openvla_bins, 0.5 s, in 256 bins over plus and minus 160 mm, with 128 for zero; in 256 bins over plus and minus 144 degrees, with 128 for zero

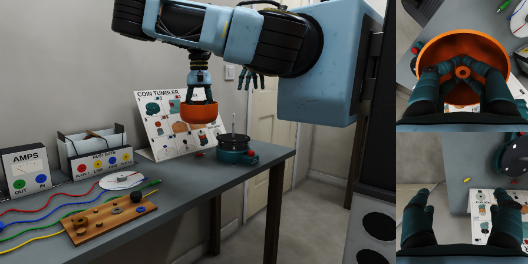R 245 -206 1061, 1 97 23, -72 17 -67, 112, tips 19 -66 131, 19 66 131, -19 66 131, -19 -66 131. L 4 -75 799, 1 97 23, -100 2 -4, 0, tips 20 7 130, 19 -8 131, -19 -6 130, -19 8 130. Base. Camera 321, -1 -97 -23

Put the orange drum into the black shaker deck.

128 128 128 128 128 128 255 128 128 128 128 128 128 128 128 128 128 128 128 196 91 165 128 138 131 1 128 128 128 128 127 127 128 128 128 128 130 128 128 128 128
